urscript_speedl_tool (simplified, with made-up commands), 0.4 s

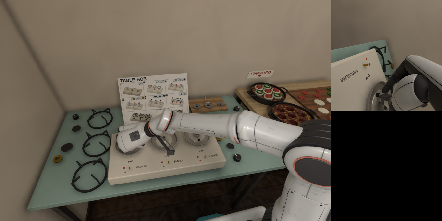R -177 650 463, -29 84 45, -90 -7 -44, 0, tips 21 55 176, 23 79 178, 9 65 88, -15 62 78, -32 60 71. Base. Camera 762, 0 67 74, 100 0 0

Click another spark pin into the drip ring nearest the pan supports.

speedl(in_tool([0.002, -0.002, 0.002, 0.00, 0.02, 0.00]), a=5)
rq_move(255)
set_thumb([0.005, 0.034, -0.018])
set_index([0.009, -0.031, -0.018])
set_middle([0.000, 0.000, 0.004])
set_ring([0.001, 0.000, 0.005])
set_little([0.001, -0.003, 0.003])
set_base([0.000, 0.000, 0.000])
